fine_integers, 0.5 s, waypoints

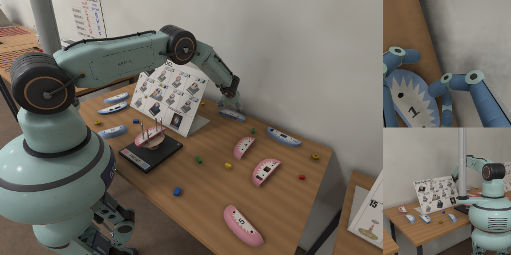R 647 467 46, 32 63 -71, 93 -7 35, 70, tips 0 -49 141, -15 -9 114, -53 31 147. Base. Camera 265 -513 598, 14 80 -58, 99 -14 4
64717,46658,4623,-18638,-19766,-10761,6982,0,-4919,14102,-1536,-928,11433,-5337,3073,14685,0,0,0

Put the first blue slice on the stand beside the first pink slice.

64699,46565,4029,-18640,-19760,-10770,6997,0,-4921,14103,-1580,-925,11497,-5361,3082,14684,-12,11,0
